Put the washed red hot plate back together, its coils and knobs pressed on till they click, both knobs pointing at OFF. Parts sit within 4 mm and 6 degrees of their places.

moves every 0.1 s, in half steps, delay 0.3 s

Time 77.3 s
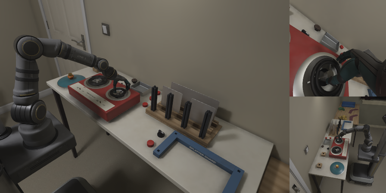C534 R469642474500600500588500548061t513503605i517577605m503577606e391560417

Ri501499500
Rt500501500i501500500m500497500
Rt500503500m500495500
R500502500m500499500
Rm500501500
Rt500504500i499496500m500498499
R502496499t501517499i499487500m500492499
R502492499t502530495i499478499m501487498
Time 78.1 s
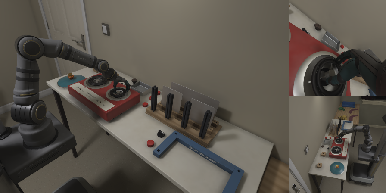C534 R468643474500600500588500548059t513504605i518577605m503576606e391560417

Rt502533493i499477498m501487498
Rt502534492i499476497m501485498
Ri499476497
hold
hold
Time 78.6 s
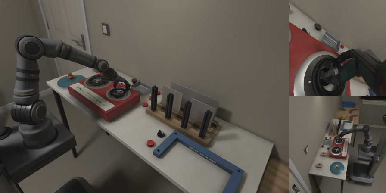C534 R468643474500600500588500548055t513507605i518575605m503575605e391560417

R500496500t501526496i499482499m500489499
R500498500t500509500i500494500m500496500
Rt500499500i500501500m500501500
Rt500499500i500501500m500501500
R502490499t500499500i500502500m500502500
R502478499t500499500i500502500m500502500
R502462499t500498500i500503500m500503500
R499454498t500496500i500501500m500501500
R499464498t500498500i500499500m501499500
